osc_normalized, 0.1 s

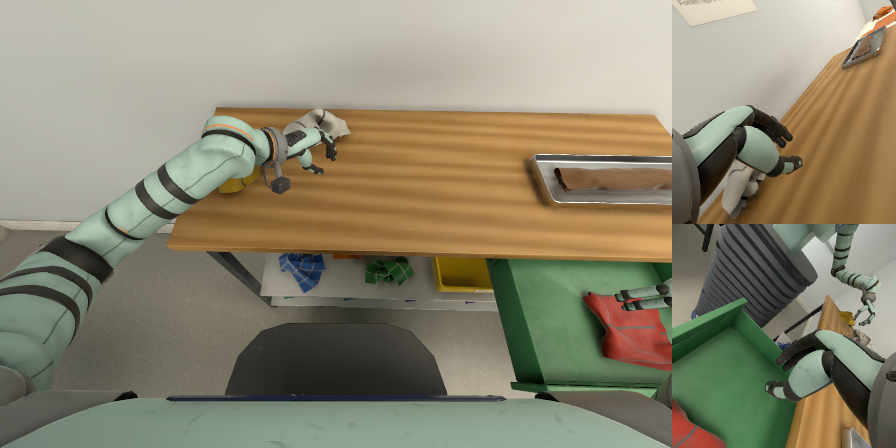R 214 -516 899, 0 -1 -100, 3 100 -1, 26, tips 13 20 104, 18 58 105, 3 59 105. L 486 21 943, 11 -39 -91, -74 58 -34, 24, tips 12 -21 104, 18 -57 106, 4 -58 106. Base. Head 0 55. Camera 124 -2 1355, 47 0 -88, 0 -100 0

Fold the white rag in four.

[0.000, 0.000, 0.000, 0.000, 0.000, 0.000, 0.35, 0.000, 0.000, 0.000, 0.000, 0.000, 0.000, 0.000, 0.000, 0.000, 0.097, 0.063, 0.025, 0.046, 0.000, 0.169, 0.43, 0.000, 0.000, 0.000, 0.000, 0.000, 0.000, 0.000, 0.000, 0.000, 0.000, 0.000, 0.000, 0.000, 0.000]
